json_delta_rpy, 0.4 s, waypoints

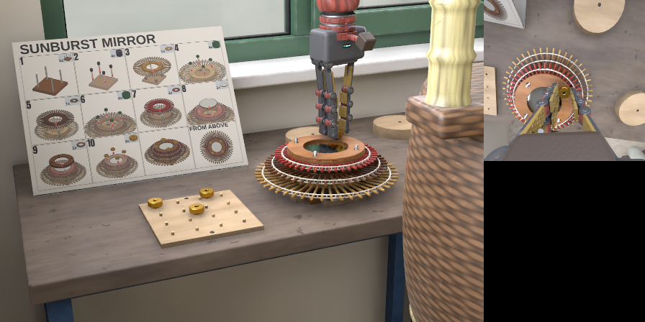R 497 103 108, 0 0 -100, 30 -95 0, 23. Camera -647 569 474, 92 -23 -33, -25 -97 -3

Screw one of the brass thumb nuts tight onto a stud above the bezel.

{"arm": {"position": {"x": 1.5, "y": 0.9, "z": -0.7}, "rotation": {"roll": 0.4, "pitch": 0.0, "yaw": -51.9}, "grip": 0.13}}
